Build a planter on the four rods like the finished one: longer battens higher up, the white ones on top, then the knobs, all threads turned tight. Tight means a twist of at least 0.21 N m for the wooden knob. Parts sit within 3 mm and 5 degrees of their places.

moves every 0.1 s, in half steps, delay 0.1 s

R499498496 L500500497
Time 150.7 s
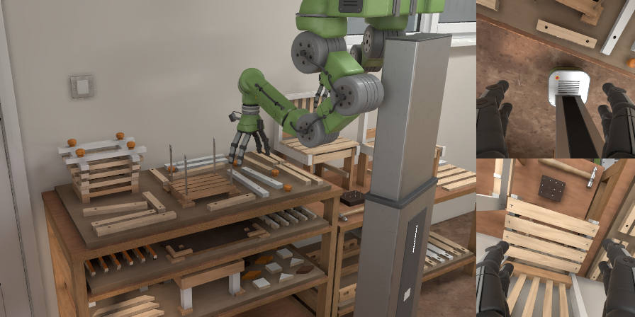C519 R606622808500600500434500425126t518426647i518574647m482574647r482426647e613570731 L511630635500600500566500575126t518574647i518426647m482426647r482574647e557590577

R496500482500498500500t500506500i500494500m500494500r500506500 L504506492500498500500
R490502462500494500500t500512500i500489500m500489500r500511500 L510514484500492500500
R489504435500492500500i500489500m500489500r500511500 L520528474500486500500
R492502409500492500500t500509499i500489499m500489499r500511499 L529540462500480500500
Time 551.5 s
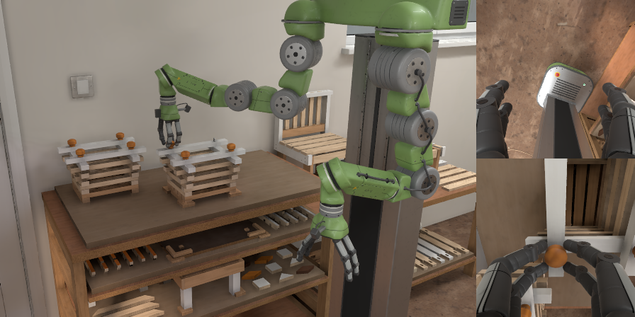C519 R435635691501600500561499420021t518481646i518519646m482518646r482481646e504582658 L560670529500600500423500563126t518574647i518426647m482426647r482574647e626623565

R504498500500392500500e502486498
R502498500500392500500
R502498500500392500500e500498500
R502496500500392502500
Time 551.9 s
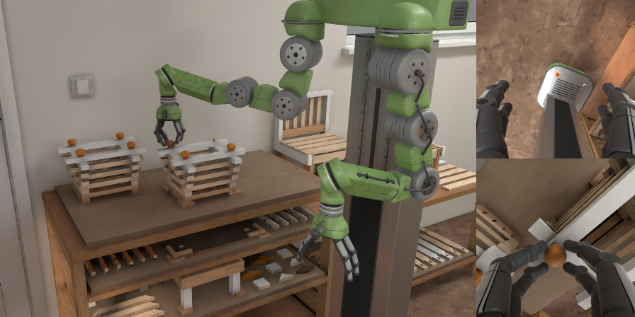C519 R435635690500600500599500489021t518481646i518519646m482518646r482481646e504579658 L560670529500600500423500563126t518574647i518426647m482426647r482574647e626623565

R504498498500392502500e502502500
R504498498500392500500e500504500 Le502496500
R504498498500392500500e498506500
R502496500500394500500
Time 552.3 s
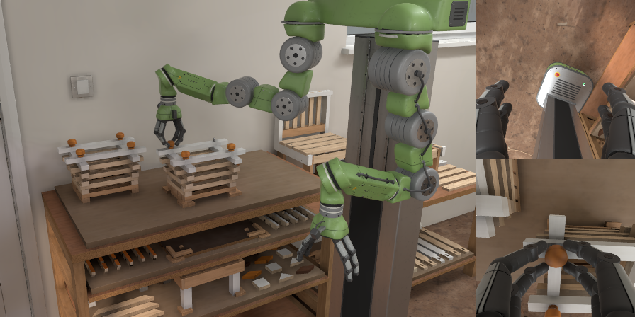C519 R435635690500600500583500556021t518481646i518519646m482518646r482481646e505579657 L560670529500600500423500563126t518574647i518426647m482426647r482574647e626624565

R502498500500402500500e500498500
R502496500500418502500
R504498500500452500500
R504498500500482500500
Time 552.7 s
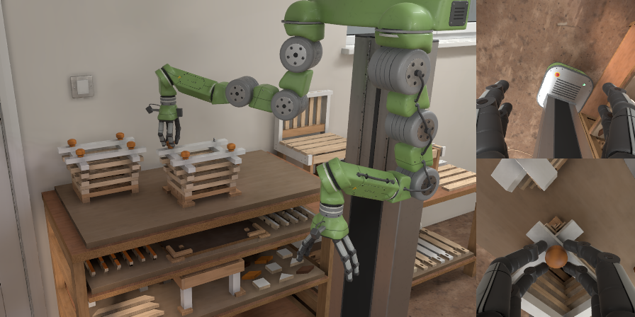C519 R435635691500600500515500599021t518481646i518519646m482518646r482481646e505579657 L560670529500600500423500563126t518574647i518426647m482426647r482574647e626624565

hold
hold
Rt500502500i500498500m500498500r500502500
R502498498500502500500t500504500i500496500m500496500r500504500
hold
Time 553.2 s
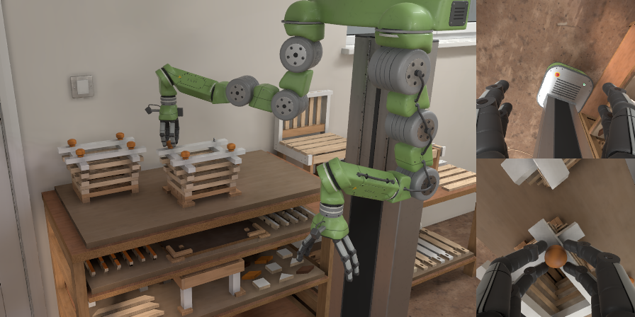C519 R435635691500600500507500600021t518482646i518518646m482518646r482481646e505578658 L560670529500600500423500563126t518574647i518426647m482426647r482574647e626624565

R502498500500502500500t500504500i500496500m500496500r500504500
Rt500504500i500496500m500499500r500504500
R504498500500502500500t500504500i500496500m500501500r500504500
Rt500504500i500496500r500501500
